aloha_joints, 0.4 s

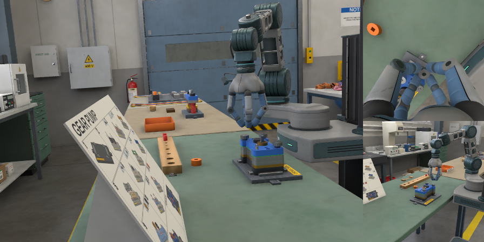R joints 62 -117 10 106 -1 65 -112, 336 144 977, -1 -1 -100, -98 20 1, 19, tips 0 -18 157, 20 0 157, 0 20 157, -18 0 157. Torso joints 567. Base. Camera 656 1271 1177, -9 -98 -16, -99 10 -6
[1.078, -2.041, 0.175, 1.846, -0.016, 1.133, -1.958, 0.12, 0.000, -0.018, 0.157, 0.020, 0.000, 0.157, 0.000, 0.020, 0.157, -0.018, 0.000, 0.157, 0.567, 0.000, 0.000, 0.000]

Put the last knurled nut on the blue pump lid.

[0.804, -1.903, 0.335, 1.564, -0.018, 1.252, -2.179, 0.03, 0.000, -0.006, 0.151, 0.002, 0.001, 0.148, 0.001, 0.001, 0.147, -0.002, 0.001, 0.149, 0.567, 0.000, 0.000, 0.000]
